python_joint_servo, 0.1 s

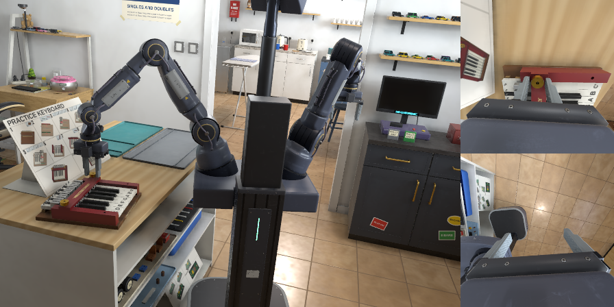R joints 32 -9 2 104 -18 76 -27, 285 -426 1108, 0 0 -100, 0 -100 0, 110. L joints 97 15 -13 99 13 48 -129, -56 603 930, 0 0 -100, -21 -98 0, 32. Torso joints 535. Base. Camera -1402 216 1544, 93 -8 -35, -5 -100 8
right.servo_j([0.556, -0.155, 0.036, 1.809, -0.306, 1.321, -0.469])
right.gripper.move(0.110)
left.servo_j([1.701, 0.267, -0.225, 1.722, 0.228, 0.841, -2.245])
left.gripper.move(0.032)
torso.move(0.535)
base.move(0.000, 0.000, 0.000)

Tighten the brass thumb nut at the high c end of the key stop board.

left.servo_j([1.638, 0.274, -0.301, 1.724, 0.264, 0.839, -1.839])
